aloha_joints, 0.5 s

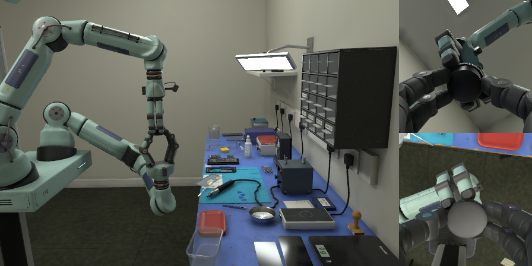R joints -61 46 -60 84 -6 87 65, 585 -52 348, 0 0 -100, 5 -100 0, 43, tips 0 -33 176, 15 32 178, -15 33 178. L joints 19 116 63 67 13 133 -145, 584 -54 317, 0 0 100, -85 -53 0, 35, tips 0 30 175, 15 -28 178, -15 -27 177. Torso joints 512. Camera 809 -1194 572, -6 97 -22, 100 5 -4
[0.326, 2.032, 1.106, 1.163, 0.228, 2.325, -2.526, 0.23, 0.000, 0.030, 0.175, 0.015, -0.028, 0.178, -0.015, -0.027, 0.177, -1.062, 0.801, -1.043, 1.468, -0.105, 1.516, 1.131, 0.28, 0.000, -0.033, 0.176, 0.015, 0.032, 0.178, -0.015, 0.033, 0.178, 0.512]

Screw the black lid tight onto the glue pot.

[0.327, 2.037, 1.112, 1.160, 0.225, 2.322, -2.538, 0.25, 0.000, 0.031, 0.176, 0.015, -0.030, 0.177, -0.015, -0.029, 0.178, -1.064, 0.802, -1.047, 1.468, -0.100, 1.518, 1.144, 0.19, 0.000, -0.010, 0.169, 0.015, 0.013, 0.172, -0.015, 0.013, 0.172, 0.512]
